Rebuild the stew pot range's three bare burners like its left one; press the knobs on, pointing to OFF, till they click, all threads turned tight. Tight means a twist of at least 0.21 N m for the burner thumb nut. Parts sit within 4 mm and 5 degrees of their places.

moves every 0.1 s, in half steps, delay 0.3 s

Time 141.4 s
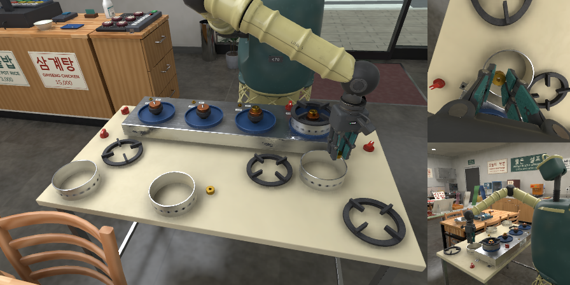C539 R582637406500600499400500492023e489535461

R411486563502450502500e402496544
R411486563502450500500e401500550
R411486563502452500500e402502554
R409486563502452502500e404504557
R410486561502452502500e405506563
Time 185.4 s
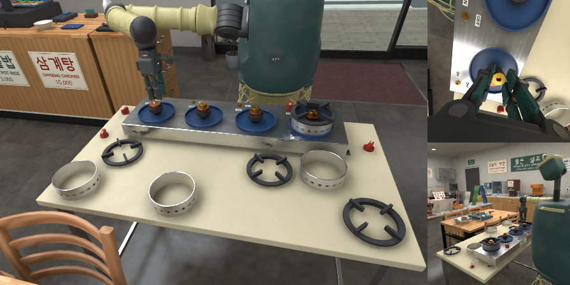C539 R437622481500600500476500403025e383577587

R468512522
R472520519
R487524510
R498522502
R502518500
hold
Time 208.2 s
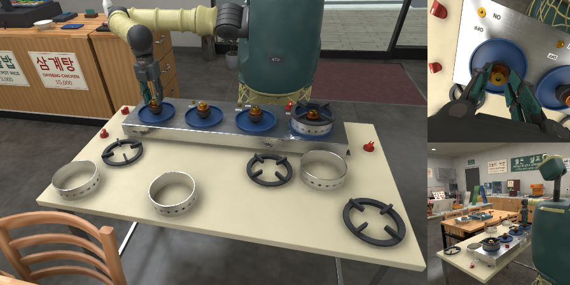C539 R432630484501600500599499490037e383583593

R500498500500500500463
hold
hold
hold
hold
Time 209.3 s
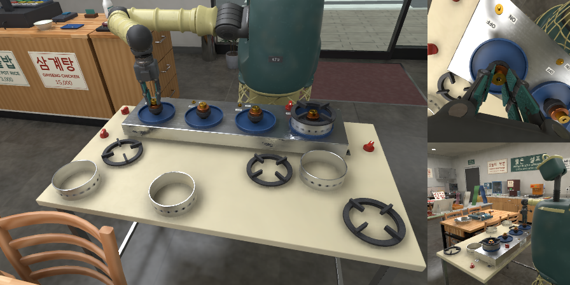C539 R432630484501600500600499499025e383582593

R504500500500602500500
R504500500500604500500
R504500500500604502500
R504500500500602502500
R504500500500604500500
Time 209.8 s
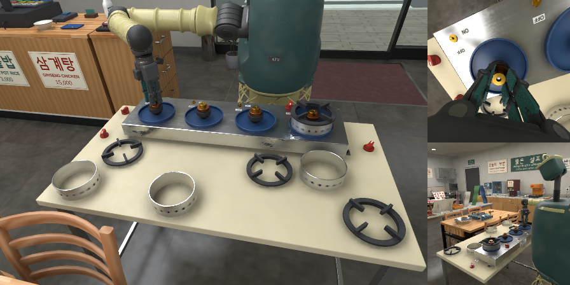C539 R432630484500600500555499417025e383582594

R504500500500604500500
R504500500500602500500
R504500500500602500500
R504500500500602502500
R504500500500604502500
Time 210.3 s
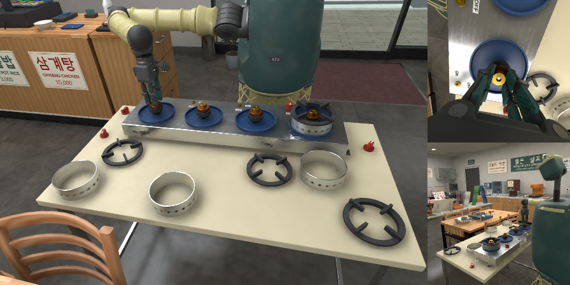C539 R432630485500600500461500408025e384582593

R504500498500604502500
R504500498500602500500
R504500498498602502500e498508498
R502500500498604502500
R502500500500604500500
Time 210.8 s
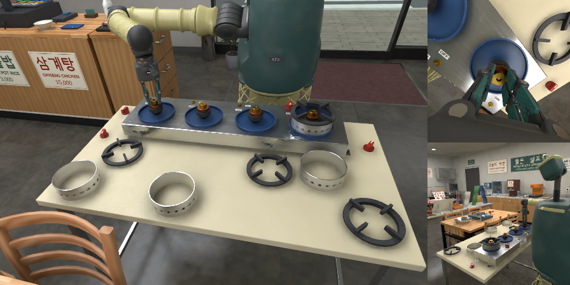C539 R432630485500600501402500481025e383581593

R502500498500602500500
R502500498500602502500
R502500498500602502500
R502500500500602502500
R502500500500602502500
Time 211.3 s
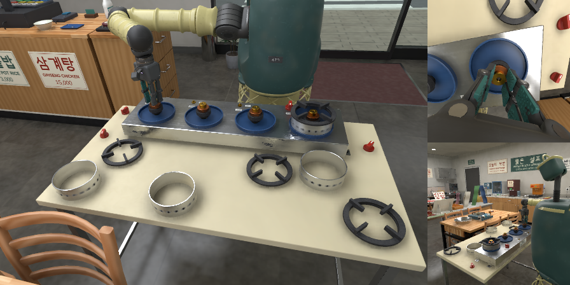C539 R432630485500600501429500571025e383583593

R502500500500602502500
R502500500500602500500
R502500500500602500500
R502500500500602500500
R502500500500574500500
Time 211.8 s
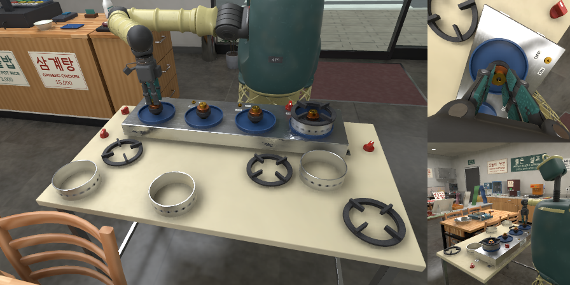C539 R432630484500600500520500598025e383583593

R502500500500532500500
R502500500500508500500
hold
R502500500500500500512
hold
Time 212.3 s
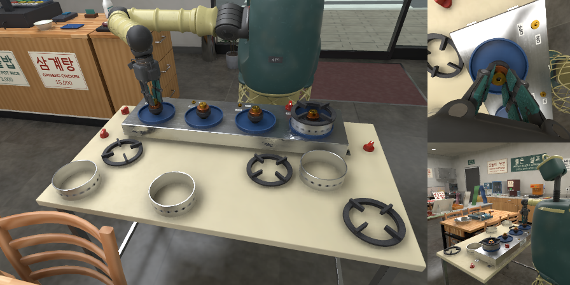C539 R432630484501600500574499567025e383583593

hold
hold
hold
R502498500500472500500
R502498500500430500500
R502500500500406500500
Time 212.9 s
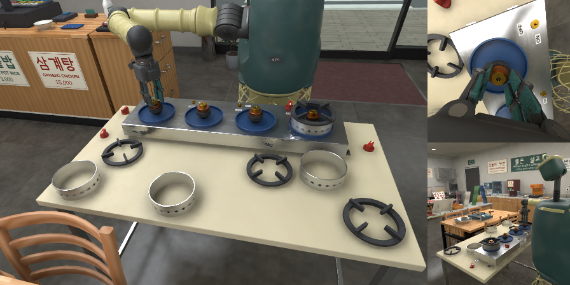C539 R432630484501600500574499567037e383583593

R500500500500400500500
R500498500500398500500
R502498500500398500500
R502498500500398500500
R502500500500398500500
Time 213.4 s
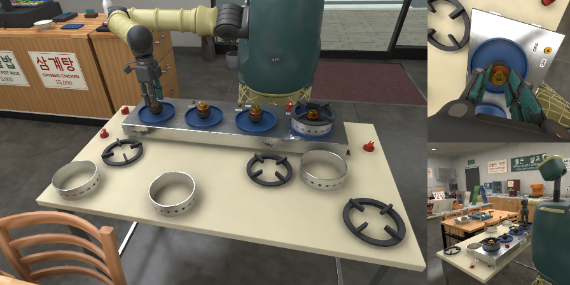C539 R432630484500600500520500598037e383582593

R502500500500398500500
R500498500500398500500
R500498500500398498500
R502498500502398498500
R502500500500398500500
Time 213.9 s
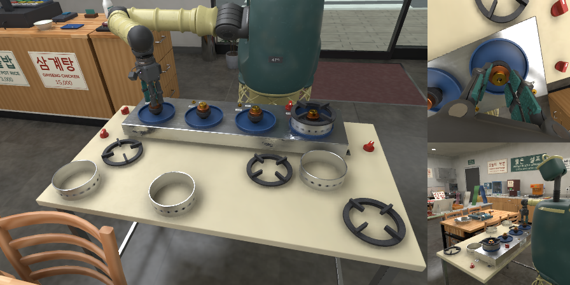C539 R432630484500600500430500571037e383582593

R502500500500398500500
R500498502500398500500
R500498500500400500500
R502500500500400500500
R502500500500398500500
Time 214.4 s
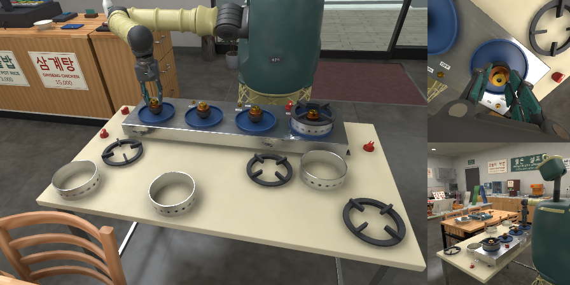C539 R432630484500600500402500481037e383582593

R502500500500398498500
R502500500500398498500
R500500500500398500500
R500498500500398500500
R502498500500398500500
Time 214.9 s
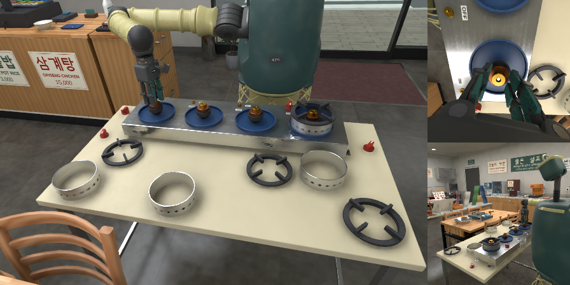C539 R432630484500600500461500408037e383582593

R502500500500398500500
R502500500500398498500
R502498500500400498500
R500498500500400500500
R502498500500398500500
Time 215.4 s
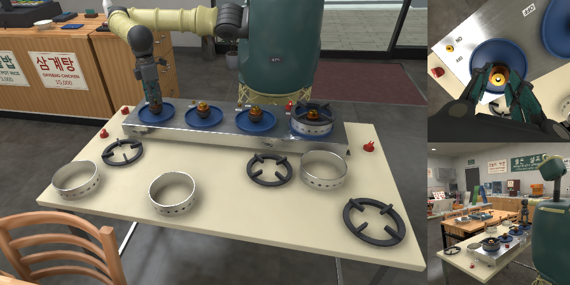C539 R432630484500600500555500417037e383582593

R502498500500398498500
R500500500500412498500
R500500500500450500500
hold
hold
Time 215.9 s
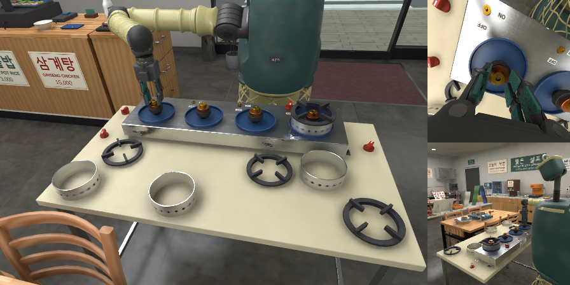C539 R432630484501600500600499499037e383582593

R502498502500500500463
hold
hold
hold
hold
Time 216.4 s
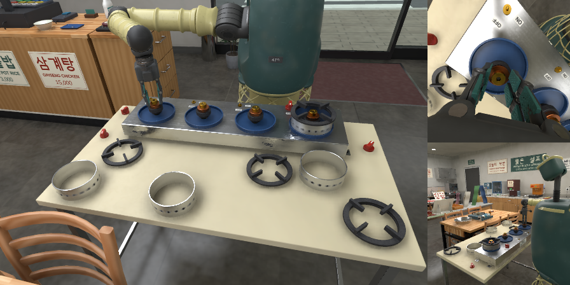C539 R432630484501600500598499521037e384582593

hold
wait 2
R504500500500544500500
R504500500500586500500
R504500500500600502500
R504500500500602502500
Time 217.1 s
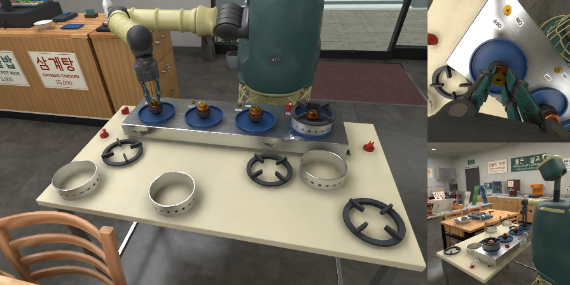C539 R432630484501600500599499517023e384582594

R504500500500602500500
R504500500500602500500
R504500500500602502500
R504500500500600502500
R504500500500600500500
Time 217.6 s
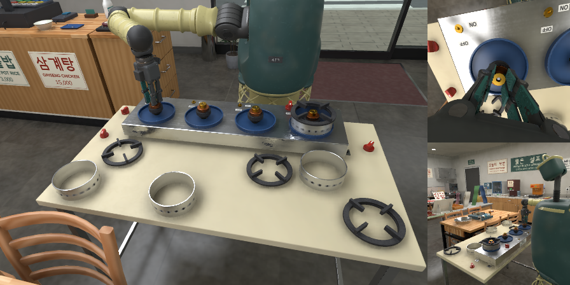C539 R432630484500600500571499430023e384582594

R502500500500602500500
R504500500500602502500
R504500500500602502500
R504500500500602500500
R502500500500600500500
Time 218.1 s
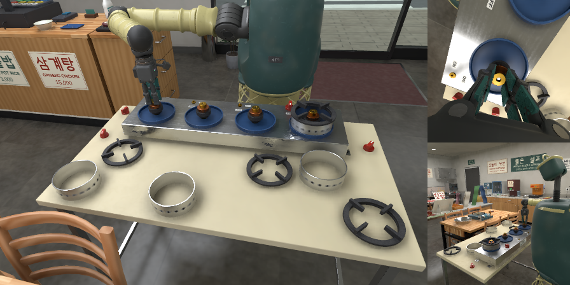C539 R432630484500600500483500401023e384582594

R502500500500600502500
R502500500500602502500
R502500500500600502500
R502500500498600502500
R502500500498600502500
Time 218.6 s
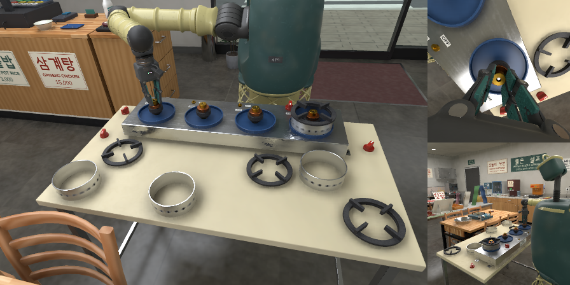C539 R432630484500600500409500458023e384581593

R502500500500600502500
R502500500500600502500
R502500500500600502500
R502500500500600500500
R502500500500598500500
